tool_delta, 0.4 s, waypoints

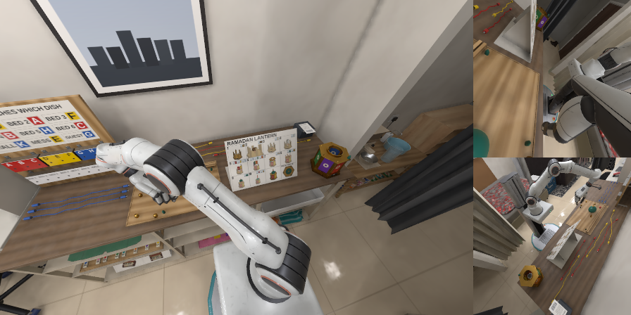R -325 682 357, 3 99 -17, 99 -6 -16, 20, tips 21 38 177, 22 96 178, 9 62 105, -14 57 94, -30 55 84. Base. Head -15 48. Camera 1596, 0 74 67, 100 0 0

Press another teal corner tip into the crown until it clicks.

R480446562503496511501t500500500i500500500m500500500r500500500l501500500 E500500
